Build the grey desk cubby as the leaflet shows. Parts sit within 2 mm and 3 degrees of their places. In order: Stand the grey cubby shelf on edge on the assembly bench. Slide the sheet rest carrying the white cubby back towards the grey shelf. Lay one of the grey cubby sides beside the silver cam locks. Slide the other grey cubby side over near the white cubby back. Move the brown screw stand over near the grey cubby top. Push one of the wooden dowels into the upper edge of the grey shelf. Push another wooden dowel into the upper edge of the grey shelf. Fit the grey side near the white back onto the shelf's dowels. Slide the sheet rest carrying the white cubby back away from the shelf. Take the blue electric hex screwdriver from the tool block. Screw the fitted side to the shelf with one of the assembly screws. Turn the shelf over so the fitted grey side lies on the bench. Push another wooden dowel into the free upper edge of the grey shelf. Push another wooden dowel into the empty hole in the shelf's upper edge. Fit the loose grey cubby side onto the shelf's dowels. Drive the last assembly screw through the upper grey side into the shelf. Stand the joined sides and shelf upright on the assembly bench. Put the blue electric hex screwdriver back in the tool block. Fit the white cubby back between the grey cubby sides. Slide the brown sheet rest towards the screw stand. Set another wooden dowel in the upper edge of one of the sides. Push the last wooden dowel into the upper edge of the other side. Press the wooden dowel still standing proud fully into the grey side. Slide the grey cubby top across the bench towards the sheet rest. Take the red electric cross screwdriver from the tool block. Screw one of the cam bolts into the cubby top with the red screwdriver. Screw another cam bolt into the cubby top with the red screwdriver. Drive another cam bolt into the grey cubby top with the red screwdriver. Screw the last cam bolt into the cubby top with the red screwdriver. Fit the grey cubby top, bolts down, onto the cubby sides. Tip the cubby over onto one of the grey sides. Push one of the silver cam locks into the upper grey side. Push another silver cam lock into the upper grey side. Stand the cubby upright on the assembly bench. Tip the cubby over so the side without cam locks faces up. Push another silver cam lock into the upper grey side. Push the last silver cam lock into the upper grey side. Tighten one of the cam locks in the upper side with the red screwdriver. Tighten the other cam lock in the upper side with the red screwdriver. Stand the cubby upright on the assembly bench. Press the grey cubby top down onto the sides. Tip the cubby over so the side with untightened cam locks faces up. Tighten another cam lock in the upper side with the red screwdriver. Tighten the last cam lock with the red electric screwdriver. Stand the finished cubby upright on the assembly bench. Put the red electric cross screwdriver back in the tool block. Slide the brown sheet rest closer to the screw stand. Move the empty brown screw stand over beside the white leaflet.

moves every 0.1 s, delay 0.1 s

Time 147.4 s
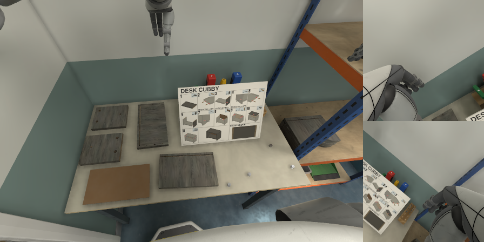C553 R620565338500600500479500598104t509490633i525612635m507613635r489613631e654565246 L487571385500600500521500402104t509510633i525388635m507387635r489387631e415522316 E489552

R499491499e500490500 L499491498
R499495499
L499499499
hold
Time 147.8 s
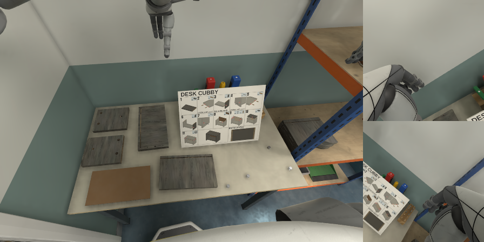C553 R620566339500600500479500598104t509490633i525612635m507613635r489613631e654564246 L487573385500600500521500402104t509510633i525388635m507387635r489387631e415521317 E489552

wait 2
E496499
E478497
E447492
E412487
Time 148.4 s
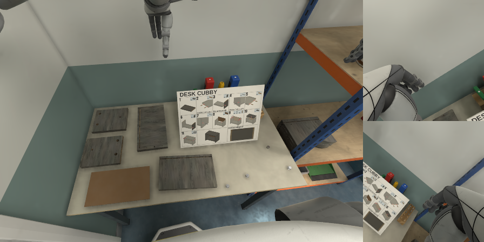C553 R618566341500600500477500597104t509490633i525612635m507613635r489613631e653564249 L484573385500600500523500403104t509510633i525388635m507387635r489387631e414521315 E487552

E383483
E367480
E367480
E382483
